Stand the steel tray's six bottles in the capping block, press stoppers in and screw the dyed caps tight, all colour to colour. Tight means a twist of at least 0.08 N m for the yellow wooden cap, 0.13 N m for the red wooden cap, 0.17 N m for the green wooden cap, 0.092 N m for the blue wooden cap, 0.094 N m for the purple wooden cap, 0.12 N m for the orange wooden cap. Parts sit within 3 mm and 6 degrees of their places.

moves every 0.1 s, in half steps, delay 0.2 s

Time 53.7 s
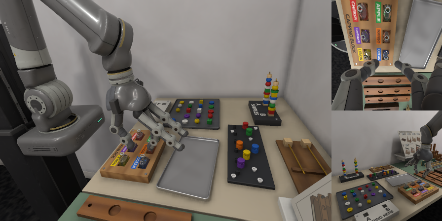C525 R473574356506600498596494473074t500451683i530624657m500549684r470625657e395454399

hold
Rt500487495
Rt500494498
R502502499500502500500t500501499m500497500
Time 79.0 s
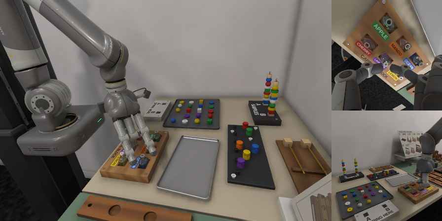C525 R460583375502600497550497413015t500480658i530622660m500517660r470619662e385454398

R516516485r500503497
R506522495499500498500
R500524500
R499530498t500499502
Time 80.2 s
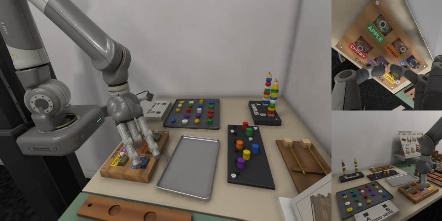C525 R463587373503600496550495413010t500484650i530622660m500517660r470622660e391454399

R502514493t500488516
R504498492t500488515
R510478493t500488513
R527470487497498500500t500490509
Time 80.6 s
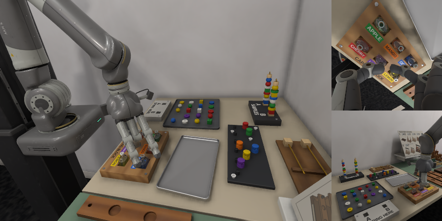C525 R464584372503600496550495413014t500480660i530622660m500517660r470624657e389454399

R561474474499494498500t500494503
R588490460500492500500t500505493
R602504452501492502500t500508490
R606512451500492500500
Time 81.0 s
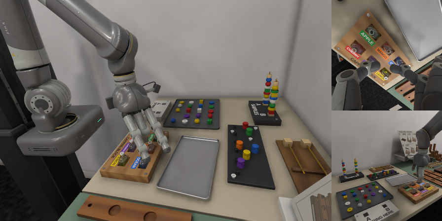C525 R476579366503600496553495415022t500473667i530622659m500517660r470624657e398455400

R607514449500492500500t500504495e618532513
R608512450500492500500
R608512450500492497500
R607512449500492497500
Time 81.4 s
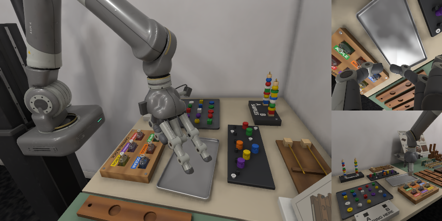C525 R499581356501600497558497419014t500480658i530622659m500517660r470624657e426462402

R607512449500492497500
R603514454500492497500
R593512457502492499500
R573508464500494497500
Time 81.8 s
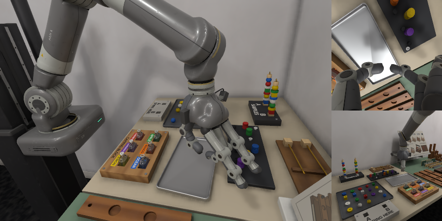C525 R522583345501600498563497423014t500480658i530622659m500517660r470624657e447474397

R550506477499496498500
R527502489
R511502494
R500502497500500497500
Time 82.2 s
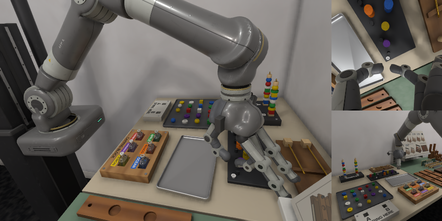C525 R534584340501600498566498425014t500480658i530622659m500517660r470624657e456483392

hold
hold
R500516500
R500530500
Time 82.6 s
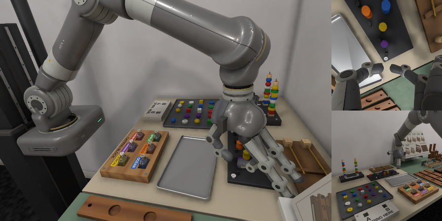C525 R534584339502600498566497425014t500480658i530622659m500517660r470624657e455483392

R498544501
R500550503
R501540502
R500526500
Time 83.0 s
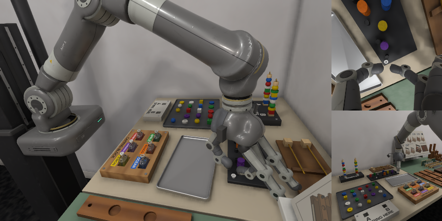C525 R534593339502600498566497425014t500480658i530622659m500517660r470624657e458485391

R499512498
hold
hold
Rt500503500i500503497m500496500
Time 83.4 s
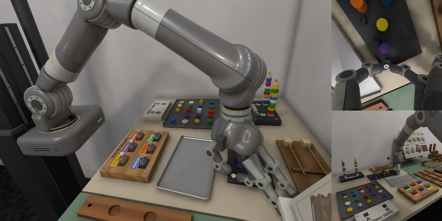C525 R534596339502600498566497425014t500480658i530622659m500517660r470624657e459486391

Rt500504500m500495500
Rm500495500
Rt500504500i500503497m500495500
Rt500504500m500495500
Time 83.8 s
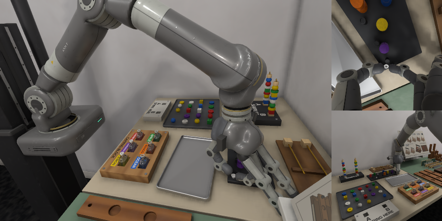C525 R534596339502600498566497425007t500483658i530621660m500513660r470624657e459486391

Rt500504500m500495500
Rt500500498i500503497m500498498r500499501
Rt500501498i500500499m500496497r500494505
R498504501i500496503r500493506
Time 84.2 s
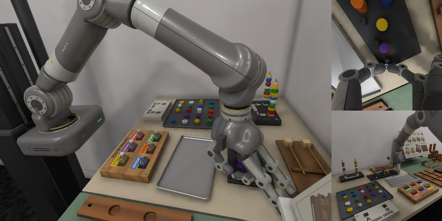C525 R534595339502600498566497425001t500486658i530621661m500510660r470624657e458486391

R497490502t500503499i500495504m500496498r500492506
R492476506500496500500i500496503m500496499r500492506
R473464521500486500500r500492506
R449458539500478500500i500499500r500492505
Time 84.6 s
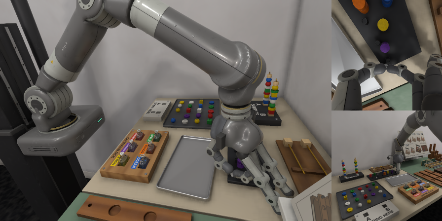C525 R533593340502600498567497426001t500486657i530612667m500510659r470616664e457485392

R427464556500470500500m500496498r500492505
R413478567498462501500r500492505
R406486572498458501500r500493504
R405488573501458502500i500505497r500494504
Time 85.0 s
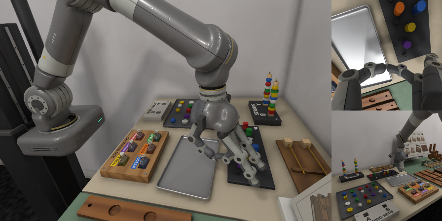C525 R519585351503600498582496443000t500486658i530606672m500509660r470606670e441471397

R405488573501460502500
R406488572500460503500
R406488572500458503500
R405488573500458503500
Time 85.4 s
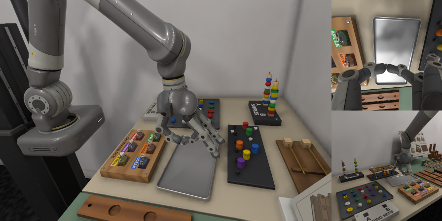C525 R498582367504600499596495471000t500486658i530609670m500509660r470601674e419459401

R405488573501460504500
R408488571502460503500
R417490563501464502500
R429496555500470503500
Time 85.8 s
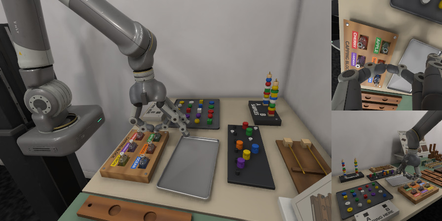C525 R477579383504600500600496502000t500486658i530610669m500509660r470601674e395454401

R449504539500478503500
R471508522502486503500
R489508509
hold
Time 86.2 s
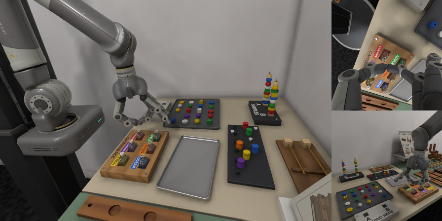C525 R466579392504600500598496520000t500486658i530610669m500509660r470601674e382454400

hold
R500502500
hold
R500510500
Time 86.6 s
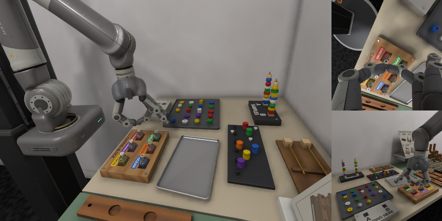C525 R465579392503600501598497520000t500486658i530610669m500509660r470601674e383454400

R500518500
R502522499
R502522499
R500518500
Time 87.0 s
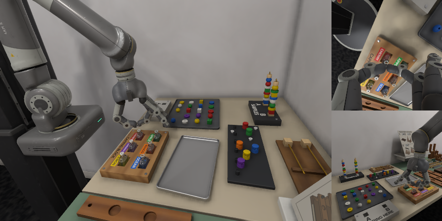C525 R465582392503600501598497520000t500486658i530610669m500509660r470601674e385454401

R500514500
R500510500
R500512500
Rt500502500m500494497
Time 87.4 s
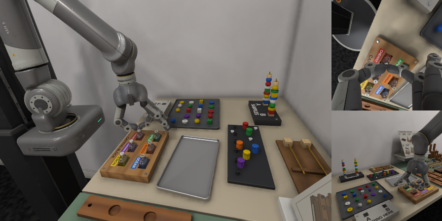C525 R466584392503600501598497520001t500486657i530610669m500510660r470601674e387454401

hold
hold
Rm500496498
Rt500501500i500501500m500499500
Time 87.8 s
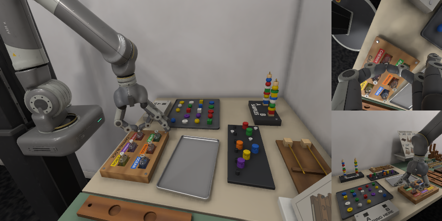C525 R466585392503600501598497520000t500486658i530610669m500509660r470601674e388454401

Rt500499500m500501500
Rt500497500m500502500
Rt500496500m500504500
Rt500495500i500499501m500505500
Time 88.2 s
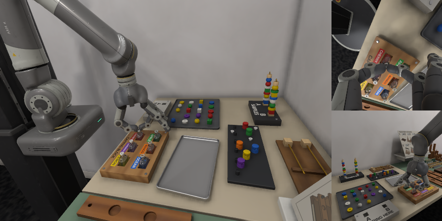C525 R466585392503600501598497520002t500485657i530610669m500510660r470601674e388454401

Rt500494500i500507495m500506500r500512493
Rt500494500i500510492r500516490
Rt500497501i500507494r500519487
Rt500500501i500505496
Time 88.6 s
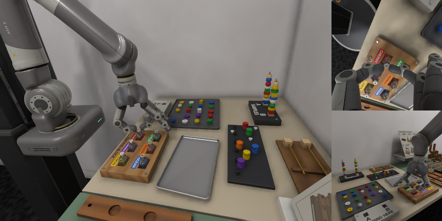C525 R466585392503600501598497520013t500480657i530614666m500516660r470609669e388454401

R500500500i500505496r500509493
R503492500t500502500
R506486501499500498500i500505496r500503497
R515492503499500496500i500505496r500503497
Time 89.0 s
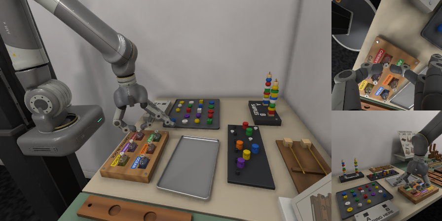C525 R466584392503600501598497520014t500479658i530616664m500517660r470622660e387454401

R525504506501500494500i500505496r500504496
R520516503i500505496
R506522501i500505496
R500524500
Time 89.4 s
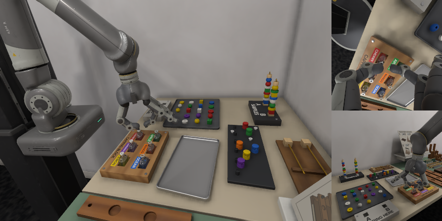C525 R470584393506600501598494520013t500480658i530621660m500517660r470621660e389454401

R498530501
R500532500t500497504
R501534502t500495506
R504534502t500494508
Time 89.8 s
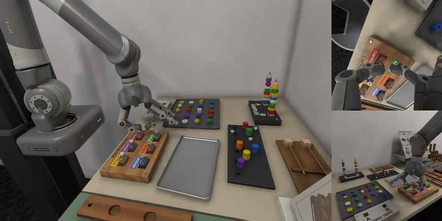C525 R469586393505600501598495520009t500485651i530624657m500517660r470621660e392454402

Rt500492510
Rt500492512
Rt500491513
R501528502t500490515
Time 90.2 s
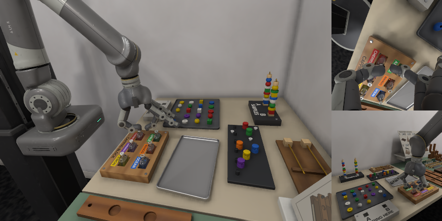C525 R469587393505600501598495520009t500484650i530625657m500517660r470621660e392454402

R501518502t500489516
R504502502t500488516
R507484502500496497500t500486515
R516468501500492497500t500487512
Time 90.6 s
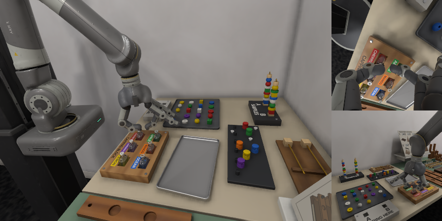C525 R470585393505600501598495520012t500482657i530625657m500517660r470621660e391454402

R543468500502482499500
R577478499500468500500t500503496
R603496499500458500500t500508491
R614506501500454500500t500509490
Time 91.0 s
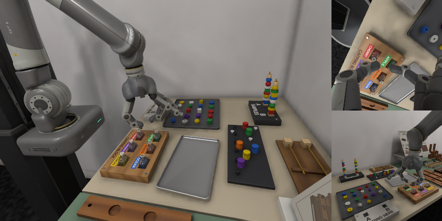C525 R480578393505600501594495534023t500471668i530625657m500517660r470621660e395454402

R618510500500452500500
R620512502500452500500e608530516
R618510500499452498500
R618510500499450498500
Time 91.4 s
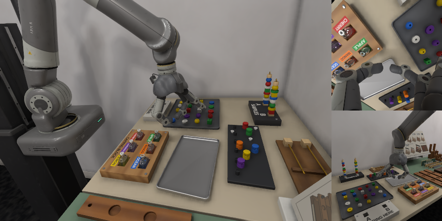C525 R505580393503600503576496565014t500480658i530625657m500517660r470621660e420460405

R618510500499450498500
R620512499500452497500
R618510500500452497500
R618510500499452498500
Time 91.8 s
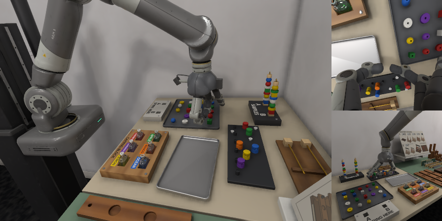C525 R531581393501600503546496589014t500480658i530625657m500517660r470621660e442471405

R611510500499454498500
R606510500499456498500
R594508498500462497500
R586508500500466497500
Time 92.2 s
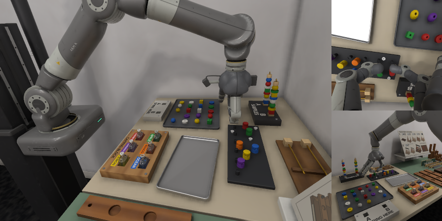C525 R556583393499600503512497599014t500480658i530625657m500517660r470621660e462489401

R567506499499472498500
R547506499499482498500
R526504501500490497500
hold
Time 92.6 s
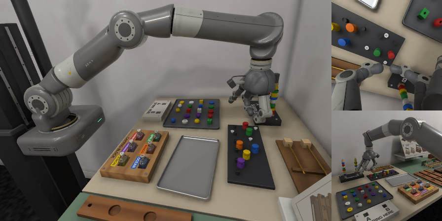C525 R571584393499600503491497600014t500480658i530625657m500517660r470621660e474507399

hold
hold
hold
R502508499499502498500
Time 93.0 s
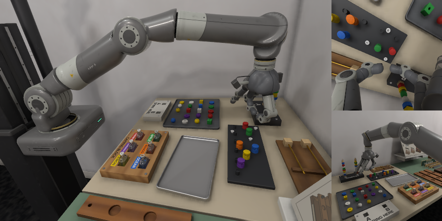C525 R572584393500600503489497599014t500480658i530625657m500517660r470621660e474508399

R502518499499504498500
R500530500500506500500
R500538500500506500500
R502540499
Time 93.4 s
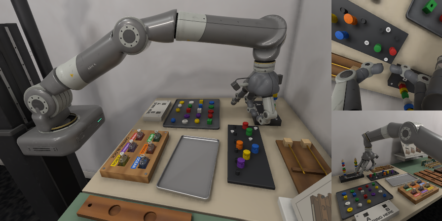C525 R572588393500600503492497600014t500480658i530625657m500517660r470621660e474508399

R500536500
R499528498
R499516498
R500508500
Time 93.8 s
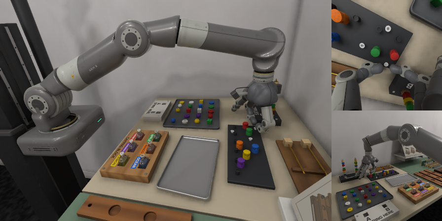C525 R572595393500600503493497600014t500480658i530625657m500517660r470621660e475510399

hold
hold
hold
Rt500503500m500495500r500503497
